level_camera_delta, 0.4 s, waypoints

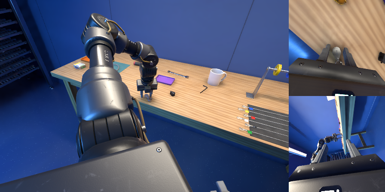R 221 492 175, -9 1 100, 2 100 -1, 60. L 11 526 705, -3 96 28, 99 0 12, 42. Camera 542, 0 60 80, 100 0 0

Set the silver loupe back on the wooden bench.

L501445492500500500528
